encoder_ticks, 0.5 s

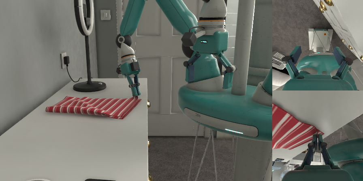R joints 54 11 135 4 34 37, 238 -368 834, 3 36 -93, -100 8 -1, 2. L joints -28 21 115 -21 56 42, 394 71 972, 0 0 -100, 0 -100 0, 96. Torso joints 512. Camera 951 409 1127, -65 -71 -26, -73 68 -1
2659,2170,3585,2092,2432,2474,2,1729,2288,3354,1805,2683,2525,96,512

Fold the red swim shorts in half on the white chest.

2668,2176,3592,2093,2420,2463,19,1729,2288,3354,1805,2683,2525,96,512
